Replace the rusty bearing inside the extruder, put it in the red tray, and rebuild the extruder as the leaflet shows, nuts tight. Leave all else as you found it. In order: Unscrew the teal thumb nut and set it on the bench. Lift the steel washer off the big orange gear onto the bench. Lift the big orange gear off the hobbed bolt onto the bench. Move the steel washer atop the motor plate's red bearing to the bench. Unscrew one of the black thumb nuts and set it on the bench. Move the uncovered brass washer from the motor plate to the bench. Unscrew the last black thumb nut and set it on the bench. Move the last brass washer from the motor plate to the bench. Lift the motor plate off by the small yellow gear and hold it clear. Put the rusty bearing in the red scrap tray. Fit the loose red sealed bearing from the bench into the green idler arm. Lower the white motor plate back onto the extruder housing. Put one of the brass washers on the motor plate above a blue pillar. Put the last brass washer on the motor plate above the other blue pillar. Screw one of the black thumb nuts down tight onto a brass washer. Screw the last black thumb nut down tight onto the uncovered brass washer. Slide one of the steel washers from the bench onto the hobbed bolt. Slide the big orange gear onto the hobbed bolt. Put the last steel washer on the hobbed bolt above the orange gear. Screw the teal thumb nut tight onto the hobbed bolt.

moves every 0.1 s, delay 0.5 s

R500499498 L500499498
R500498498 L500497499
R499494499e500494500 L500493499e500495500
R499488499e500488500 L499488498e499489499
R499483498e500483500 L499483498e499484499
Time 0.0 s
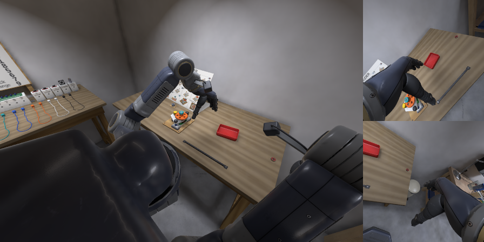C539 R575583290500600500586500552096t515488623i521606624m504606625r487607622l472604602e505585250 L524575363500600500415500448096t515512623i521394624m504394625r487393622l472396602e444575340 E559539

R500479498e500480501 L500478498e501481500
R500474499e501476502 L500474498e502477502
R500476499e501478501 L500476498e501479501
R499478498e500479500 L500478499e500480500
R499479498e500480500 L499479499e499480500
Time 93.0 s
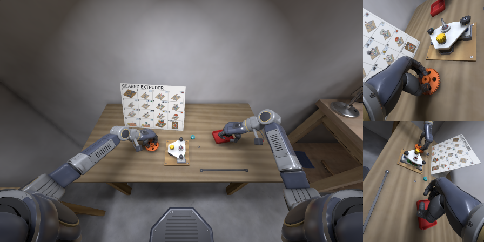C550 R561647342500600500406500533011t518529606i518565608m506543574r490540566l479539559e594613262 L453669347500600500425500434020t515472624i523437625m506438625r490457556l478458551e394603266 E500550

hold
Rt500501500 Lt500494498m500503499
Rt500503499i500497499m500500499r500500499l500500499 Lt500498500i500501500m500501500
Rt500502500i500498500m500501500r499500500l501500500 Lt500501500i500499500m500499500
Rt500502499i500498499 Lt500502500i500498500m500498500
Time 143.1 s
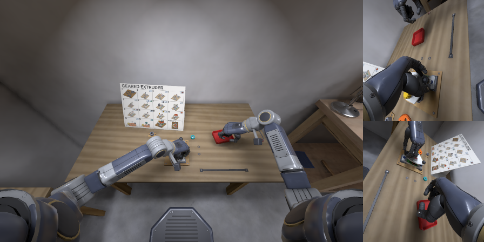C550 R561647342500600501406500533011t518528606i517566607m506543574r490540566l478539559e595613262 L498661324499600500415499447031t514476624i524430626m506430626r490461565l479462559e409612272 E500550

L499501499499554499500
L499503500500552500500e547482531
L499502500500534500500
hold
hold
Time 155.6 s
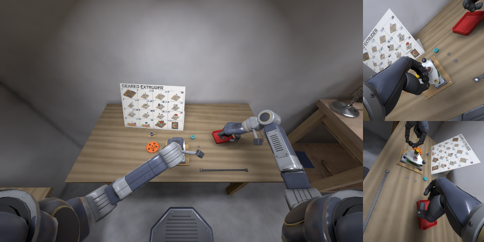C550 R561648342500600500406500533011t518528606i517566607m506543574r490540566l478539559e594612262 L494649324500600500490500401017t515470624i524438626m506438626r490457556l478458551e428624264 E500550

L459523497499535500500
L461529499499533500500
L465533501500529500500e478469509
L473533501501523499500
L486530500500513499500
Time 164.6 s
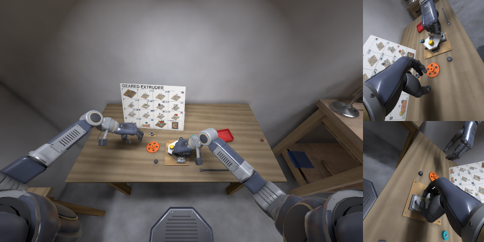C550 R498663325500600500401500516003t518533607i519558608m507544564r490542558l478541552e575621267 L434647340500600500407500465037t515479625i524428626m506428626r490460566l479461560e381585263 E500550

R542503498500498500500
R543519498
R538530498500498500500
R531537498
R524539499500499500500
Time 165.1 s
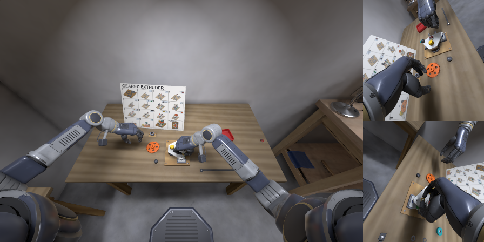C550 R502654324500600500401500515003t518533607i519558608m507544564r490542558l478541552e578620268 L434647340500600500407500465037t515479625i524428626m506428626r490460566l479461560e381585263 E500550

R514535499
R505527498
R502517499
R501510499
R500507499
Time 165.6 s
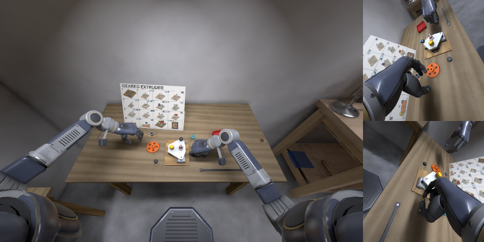C550 R522665324499600500401499513003t518533607i519558608m507544564r490542558l478541552e580623255 L434647340500600500407500465037t515479625i524428626m506428626r490460566l479461560e381585263 E500550

R500506499
hold
hold
Rt500503499i500497499 Lt500499500i500501500m500501500
Rt500501500i500499500 Lt500494499i500504499m500503499r500500499l500500499
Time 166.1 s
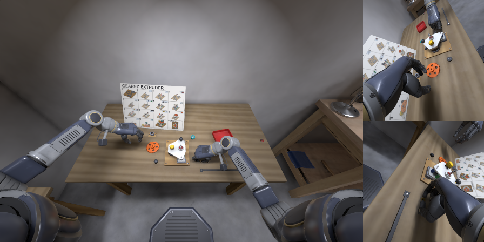C550 R526678324500600500401500512003t518533607i519558608m507544564r490542558l478541552e578624252 L434647340500600500407500465037t515479625i524428626m506428626r490460566l479461560e381585263 E500550

Rt500499500i500501500 Lt500498500i500501500m500501500r500500501l500501500
Rt500497500i500502500
Rt500496500i500504500 Lr500500501
Rt500495500i500505500 Lt500501500
Rt500495501i499507500m500499504r500500502l500498502
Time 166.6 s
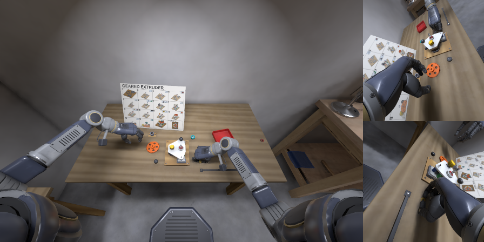C550 R526680324500600500401500512003t518533607i519558608m507544564r490542558l478541552e578624252 L434647340500600500407500465036t515479625i524428626m506428626r490460566l479461560e381585263 E500550

Rt500497500m500500506l501498503
Rt500499500i499502500m500500506r500499506l501499505
Rm500500505
Rt500502500i500499500m500500504r500499505l500500504 L502499499
Rt500504499i501497499m500500501r500500501l500500501 L508500500500503500500
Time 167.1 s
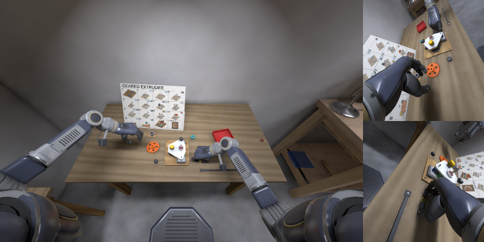C550 R526680324500600500401500512009t518529607i519562608m507544564r490542558l478541552e578624252 L434647340500600500407500465033t515477624i524429626m506429626r490460567l479461560e381585263 E500550

R501498499t500504499i501496499m500500497r500500497l500500498 L518500502500507500500
R501493499t499500500i500501500m500500501r500500501l500500501e506497504 L531500505500512500500e511499527
R501487500t500499501i499502501e507497504 L542501507501517500500e516498536
R503478500r500500502 L548501508501519501500
R506469501t500499500r500500501 L550500509500520501500
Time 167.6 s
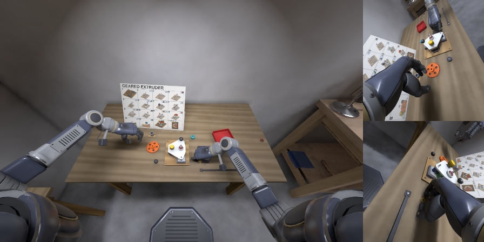C550 R526680324500600500401500512013t518527607i517566607m507544573r490540564l479539558e578624252 L434647340500600500407500464034t515477624i524429626m506429626r490460567l479461560e381585263 E500550

R517469507500503500500 L550500509500520500500e533499543
R529473513500505500500 L550501508500520499500e537497541
R536476516500506500500 L550500508501520500500e542497539
R538476518500507500500 L551500508501520500500e547497536
R538477518499507500500 L550499508500520500500e553496533
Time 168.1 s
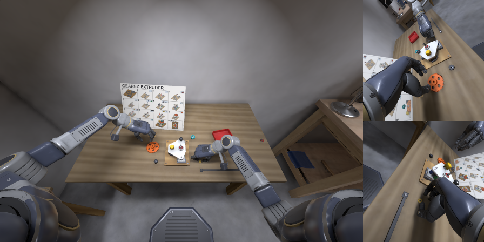C550 R526674324500600500401500512011t517529607i517565608m507544574r490540566l478539559e580623253 L452648344500600500401500489034t515477624i524429626m506429626r490460567l479461560e388585278 E500550

R537477517500507500500 L547500508500519500500e556494529
R535478516500506500500 L539504506500515500500e551495520
R532480515500505500500 L528508504501511500500
R523484511500504500500 L514512501501506500500
R514490506500503500500 L503514499
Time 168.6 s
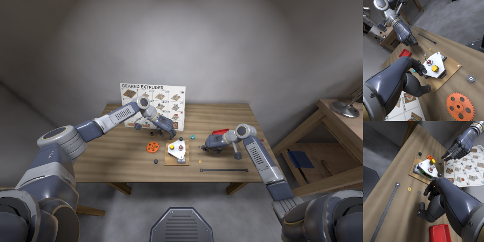C550 R541659332500600501402500521011t517528606i517566608m507544574r490540566l478539560e587619256 L480648349500600500404500528034t515477624i524429626m506429626r490460567l479461560e410583300 E500550

R506495502 L498509499
hold
R499499499
hold
hold
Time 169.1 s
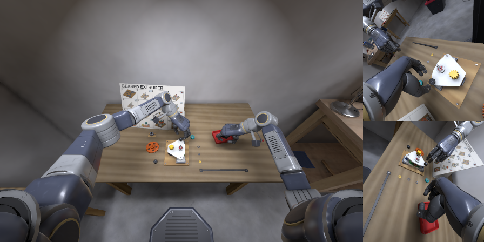C550 R559648341499600500405499532011t517528606i517566608m507544574r490540566l478539560e595612261 L498652353499600500414499551034t515477624i524429626m506429626r490460567l479461560e433582310 E500550

hold
R498499499 L498499499
R497499499 L497499499
hold
L499499498
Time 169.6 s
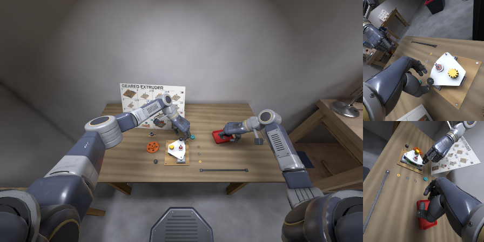C550 R561647342499600500406499533011t517528606i517566608m507544574r490540566l478539560e596612262 L498654353500600500414499551034t515477624i524429626m506429626r490460567l479461560e434584309 E500550

hold
hold
L499505498500499500500
L500510498500498499500
L500512499
L499511498500499500500
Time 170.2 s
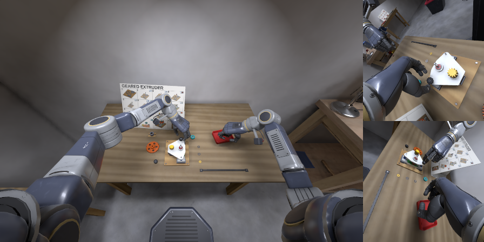C550 R561647342499600500406499533011t517528606i517566608m507544574r490540566l478539560e596612262 L497654353500600500414499551034t515477624i524429626m506429626r490460567l479461560e434583309 E500550

L499510498
L499509499
L499505499
hold
hold
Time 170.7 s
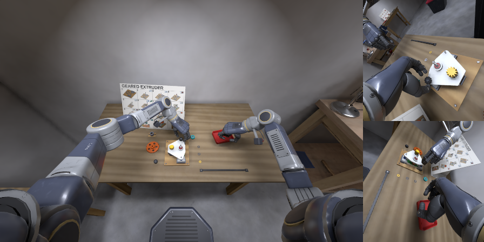C550 R561647342499600500406499533011t517528606i517566608m507544574r490540566l478539560e596612262 L497659353500600500413500549034t515477624i524429626m506429626r490460567l479461560e435586309 E500550

Lt500496500i500505500m500505500
Lt500495500i500506500
L499499499500499500500t500495500i500506500m500506500
L500499499500498500500t500496500i500506500m500506500
L500499498500498500500t500496500i500506500m500506500
L499499498500498500500t500501500i500506500m500506500
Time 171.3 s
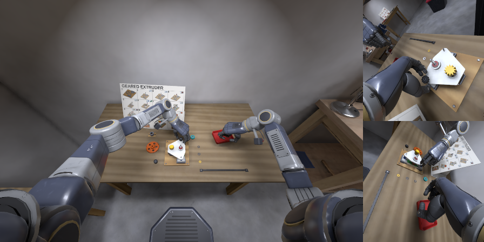C550 R561647342499600500406499533011t517528606i517566608m507544574r490540566l478539560e596612262 L497662353500600500413500549033t515477624i524429626m506429626r490460567l479461560e436587308 E500550

L499499498500496500500t500496499i499503499m500502499
L500499498500491500500t501488497i499505498m500504497r500500498l500499498
L499499498500474500500t502480494i498508497m500507496r500500497l501500497e469503491
L500498499501458500500t503478493i498509497m500509496r500500497l501500497
L500497499501457500500i498510496r500500497l501499497
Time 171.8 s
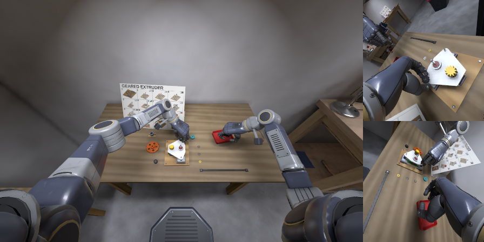C550 R561647342499600500406499533011t517528606i517566608m507544574r490540566l478539560e596612262 L498662353500600500412500547020t515472625i524438626m506438626r490460567l479461560e436587308 E500550

L501497499500462499500m499510496r500500497l501500497e473497491
L501498500500464499500r500500497l500500498
L500499500500466499500t505480494i498510497r500500497l500500498e487491498
L500499500500469499500e493503494
L500499500500469500500m500508497r500499497l500499498e498518488
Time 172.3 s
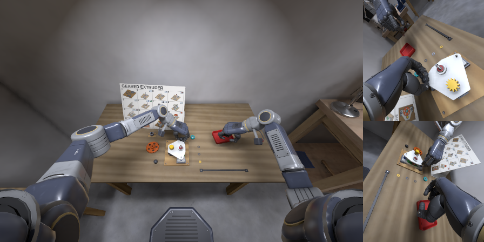C550 R561647342499600500406499533011t517528606i517566608m507544574r490540566l478539560e596612262 L498662353499600500400499502016t514470624i524439626m506439625r490460563l479461557e423589304 E500550

L499499500500467500500
L498499500500465500500
L498499500500462500500i498511496r499499499l500499499
L499500499500457500500
L499500499500451501500e534524496
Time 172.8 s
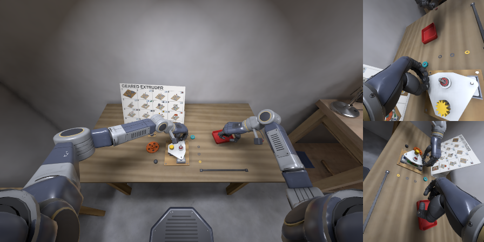C550 R561647342499600500406499533011t517528606i517566608m507544574r490540566l478539560e596612262 L498662353500600500418500443016t515470624i524439626m505440625r491460559l479460553e412587300 E500550

L499500498500448501500r500499499l500499499
L499500498500447501500e548508508
L499501497500447501500
L499500497500447501500e554495512
L499500497499447501500
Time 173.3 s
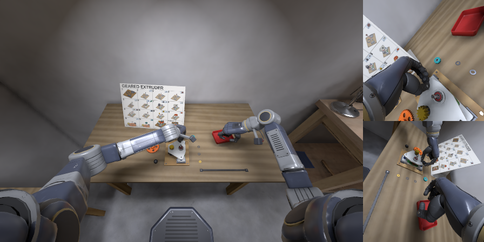C550 R561647342499600500406500533011t517528606i517566608m507544574r490540566l478539560e596612262 L498662353501600500478500403016t515470624i524439626m505440625r490459557l478459551e418602292 E500550

L500500498499448500500
L500500498499452500500
L499499499499457500500
L499500499499464500500
L499500498500480500500
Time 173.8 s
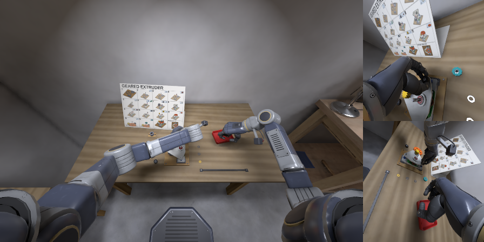C550 R560647342499600500406500533011t517528606i517566608m507544574r490540566l478539560e595612262 L497662353501600501570500428016t515470624i524439625m505440625r490458556l478458551e443606296 E500550

L499499498500494500500
hold
hold
hold
L499500498500501500500t502490497i499506498m500504498r500499500
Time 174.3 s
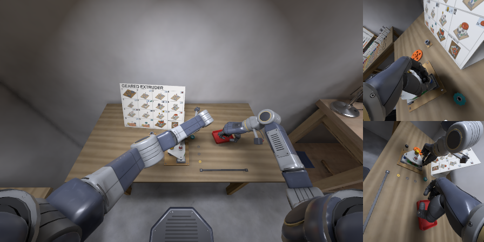C550 R560647342499600500406499533011t517528606i517566608m507544574r490540566l478539560e595612262 L497662353500600500600500499016t514470624i524439625m505439625r490458556l478458551e469597299 E500550

L499500498500503500500t499500500i500501500m500501500r500500499
L499500498500505500500t500502500i500499500m500499500r500501500
L499499498500508500500t500503500i500498500m500497500r500501500e491503501
L499498498500522500500t500503500i500497500m500496500
L499497498500537500500t500505500i499492500m500492500r500501502l500501501
L499497498500546500500t500503500i499492499r500499504l500501503e454518495
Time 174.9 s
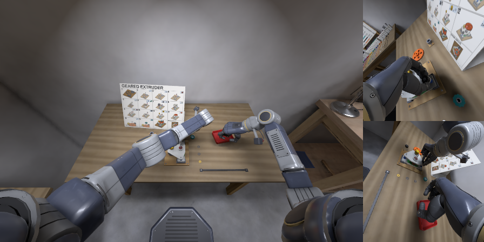C550 R560647342499600500406499533011t517528606i517566608m507544574r490540566l478539560e595612262 L497662353500600500600500501016t515470624i524439626m506439625r490458556l478458551e470596299 E500550

L499498498500551500500i499496499r500501505l501502506
L499499499500553499500m501499500l501501504e447512491
L499499500500553499500r500501506l500500502
L499499500500554500500l500500502e448501490
L500499500500554500500
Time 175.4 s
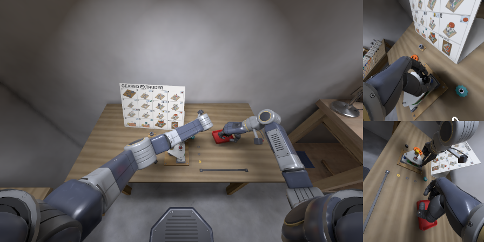C550 R560647342499600500406499533011t517528606i517566608m507544574r490540566l478539560e595612262 L497661352500600500594500466026t515475624i524434626m506434625r490459556l478458551e459601298 E500550

L499498501500553499500e456487495
L499498501500552499500l500500502
L499498500500547499500e471472510
L500498500500539499500
L500498501500533499500l500501501
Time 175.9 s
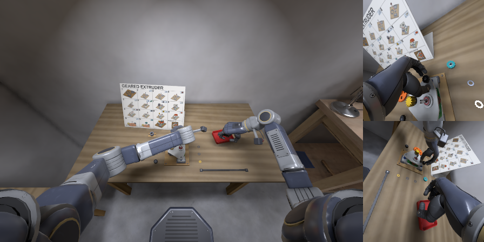C550 R561647342499600500406499533011t517528606i517566608m507544574r490540566l478539560e596612262 L498661353500600500522500402032t515477624i523429625m506430625r490460565l478460556e431607293 E500550

L500498501500532500500
L499498500500531500500l501501500
L500498500500530499500
L501499499500531499500
L501499498500535500500
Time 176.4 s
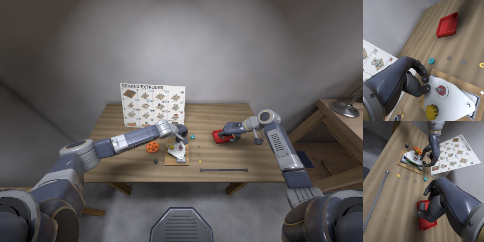C550 R561647342499600500406499533011t517528606i517566608m507544574r490540566l478539560e596612262 L498661352500600500436499423032t515477624i523429625m507430625r490460566l478460559e413596295 E500550

L500499497500540500500e528499513
L500500498500542500500
L499501500501541499500
L498503500501540499500
L498503499500532500500
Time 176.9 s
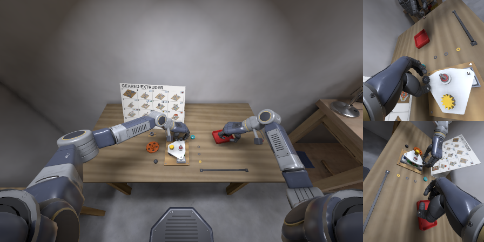C550 R561647342499600500406499533011t517528606i517566608m507544574r490540566l478539560e596612262 L498661353500600500404500472032t515477624i523429625m507430625r490460566l479461559e415590300 E500550

L499500498500516500500
hold
hold
L497500499
hold
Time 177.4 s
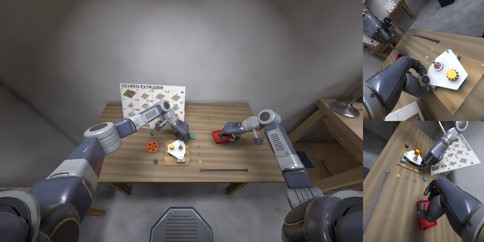C550 R561647342499600500406500533011t517528606i517566608m507544574r490540566l478539560e596612262 L498662353500600500411500546032t515477624i523429625m507430625r490460566l479461559e435588307 E500550

hold
Lt500495500i500503500m500505500
hold
L499499498500499500500t500495500i500503501m500505500
L499499498500498500500t500496500i500503500m500505500
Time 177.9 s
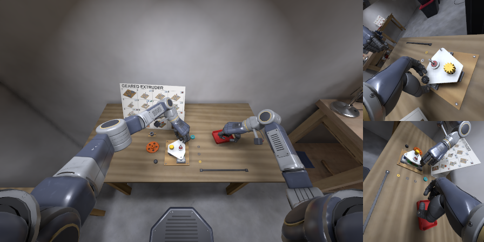C550 R561647342499600500406499533011t517528606i517566608m507544574r490540566l478539560e596612262 L498662353500600500419500558032t515477624i523429625m507430625r490460566l479461559e441587309 E500550

L499499498500498500500t500501500i500505500m500505500
L499499498500497500500i500505500m500506500
L499499498500496500500i500504500m500500499
L500499498500492500500i500505500e489500498
L499499499501476500500i500505500
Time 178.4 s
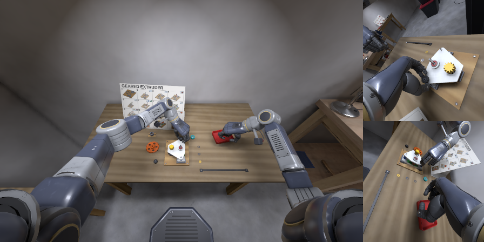C550 R561647342499600500406499533011t517528606i517566608m507544574r490540566l478539560e595612262 L497662353500600500418500557024t515472624i523432625m506435625r490460566l479461559e441587309 E500550

L500498499501461500500i500503500
L500497499500457500500t501494499i500501499m500502500e457507483
L500497500500458500500t502489498i499503498m500504499r500499498l500499498
L500498501500460499500t502487497i499505498m499506498r500500497l501500497
L500498500500463499500t501491498m499505498l501500497
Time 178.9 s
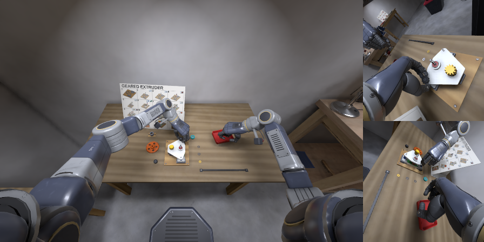C550 R560647342499600500406499533011t517528606i517566608m507544574r490540566l478539560e595612262 L498662352500600500414500550021t514474625i524439625m507437625r490460566l479461559e437588308 E500550

L500498500500466500500t501493498r500500497l500500497e488498495
L500499500500467499500t501491498m500505498r500500497e496513489
L499499500500466499500t501489497l500500498e501523485
L498499500500465500500t501490498r499500497l500499498
L498499501501464501500t502489497m500505498l500499498
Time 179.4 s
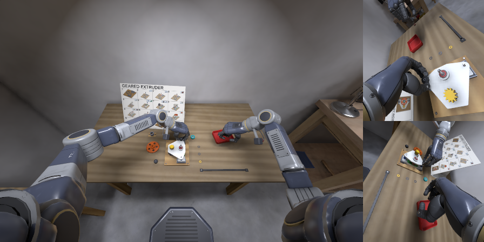C550 R561647342499600500406499533011t517528606i517566608m507544574r490540566l478539560e596612262 L498661353499600500403499477018t515471624i524439625m507438625r490459564l479461558e416591300 E500550

L499500500501458501500r500499497l500499498
L499500499500451500500r500499498l500499498e533525493
L498500498500447500500
L499500498501446501500e547508508
L499501497500446501500i499505498r500498499l500499499
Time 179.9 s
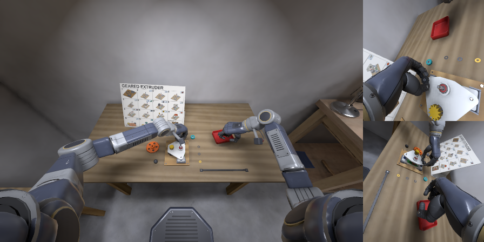C550 R561647342499600500406499533011t517528606i517566608m507544574r490540566l478539560e596612262 L498661353500600499436500423018t514472624i524440625m506438625r490460560l479460554e414598294 E500550

L499500497500446501500
L500500497500446501500e555488514
L500500497500447501500
L499500498499451500500
L499500499499456500500
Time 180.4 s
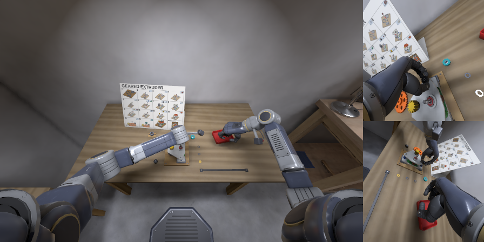C550 R561647342499600500406500533011t517528606i517566608m507544574r490540566l478539560e596612262 L498661353501600500522500402017t515471624i524440625m507437625r490459557l478459551e432609291 E500550

L499500499500462500500
L500500498500478500500
L499500498500493500500t501494499i499504499m500505498
Lt501493499i498505499
Lt501492498i498506498m499506498
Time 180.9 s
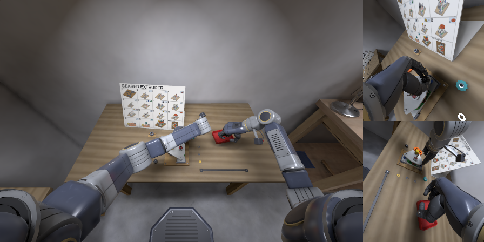C550 R560647342499600500406499533011t517528606i517566608m507544574r490540566l478539560e595612262 L497661353500600500594500466017t515471624i524439625m507437625r490457556l478458551e460603297 E500550

Lt501493498i499505498m499505498
L499500498500502499500t500498499i500501499m500501499
L499500498500503499500t500501500i501499500m501499500
L499500498500505500500t500502500i500498500m501498500
L500499498500509500500t500503500i500497500m500497500
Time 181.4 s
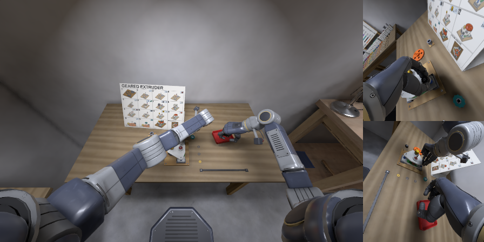C550 R560647342499600500406499533011t517528606i517566608m507544574r490540566l478539560e595612262 L497661353499600500600501502018t515471624i524439625m507437625r490457556l478458551e471596299 E500550

L499498498500523500500t500504500i500496500m500496500e477512499
L499497498500538500500t500503500i500493500m500495500r500500503l501502504
L499497498500546500500m500496500r500501504l500501503
L498498499500550500500i499497500r500502507l501502505e450517492
L498499500500553500500r500501504l500501503
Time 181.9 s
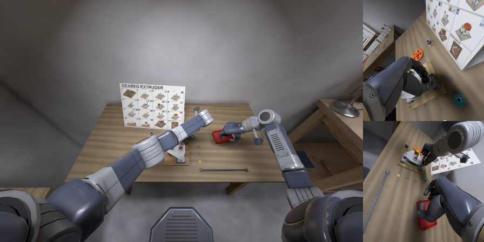C550 R560647342499600500406499533011t517528606i517566608m507544574r490540566l478539560e595612262 L497662352500600500600500498021t515473624i525438625m507436625r490457556l478458551e470597298 E500550

L499499500500554500500r499499503e447509488
L500499500500554499500r500500502l500500502
L500499500500553499500r500500502e452498489
L499499500500553500500m499500500
L499498500500552500500r500501501l501500502e461480502
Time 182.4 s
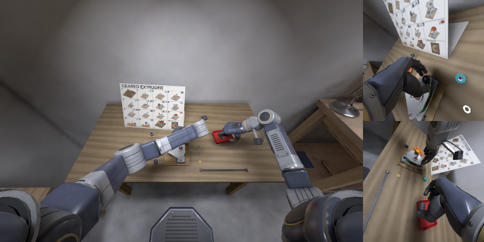C550 R560647342499600500406499533011t517528606i517566608m507544574r490540566l478539560e595612262 L497661352500600500575500434031t515476624i524430625m507430625r490459560l478460554e449606296 E500550

L500498500500548499500r500501501
L499499501500540499500r500501501
L499499501500535499500
L499498500500534500500
L500498500500534500500
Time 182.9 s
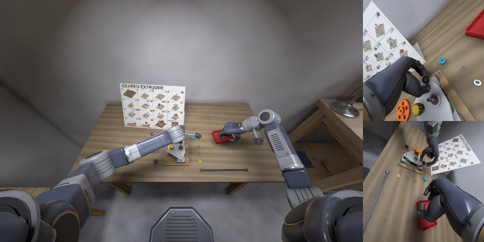C550 R561647342499600500406499533011t517528606i517566608m507544574r490540566l478539560e596612262 L498661353499600500482499402032t515477624i523430625m507430625r490459565l478461558e423607290 E500550

L501498500499533499500
L500498500500535500500
L500498498500540500500
L501499498500544499500
L500501499500543499500e541489520
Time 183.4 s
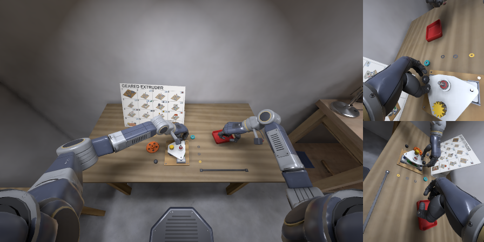C550 R561647342499600500406499533011t517528606i517566608m507544574r490540566l478539560e596612262 L498661352499600500418499443032t515477624i523430625m506430625r490460566l479461559e412594295 E500550

L498503500500540500500
L498502500500536500500
L499501499500522499500
L498500499501508500500
hold
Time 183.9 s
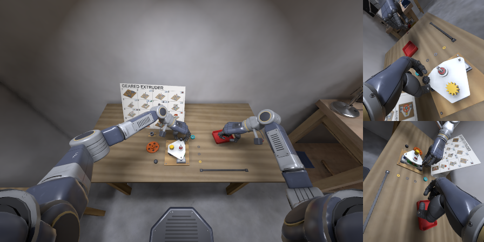C550 R561647342500600500406500533011t517528606i517566608m507544574r490540566l478539560e596612262 L498661352499600500401499511032t515477624i523430625m506430625r490460566l479461559e424592302 E500550

L497499498
hold
hold
L500500499500499500500t500497500i500503500m500503500
Lt500496500i500504500m500504500
